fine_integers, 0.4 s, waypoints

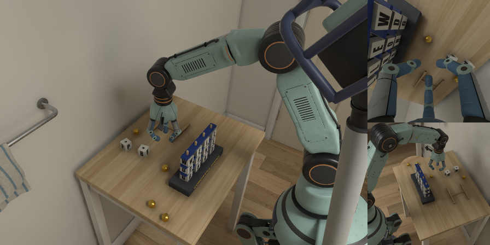R 469 39 138, -2 0 -100, 99 -14 -2, 36, tips 0 -27 147, 22 13 147, -23 13 146. Base. Camera 101 727 880, 30 -69 -66, -91 -42 3
46937,3919,13768,-23615,-20485,211,3649,0,-2672,14672,2230,1291,14652,-2277,1305,14642,0,0,0

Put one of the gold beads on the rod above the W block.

45074,7680,3383,-23768,-20594,-127,3663,0,-2672,14612,2260,1305,14662,-2251,1284,14650,0,0,0
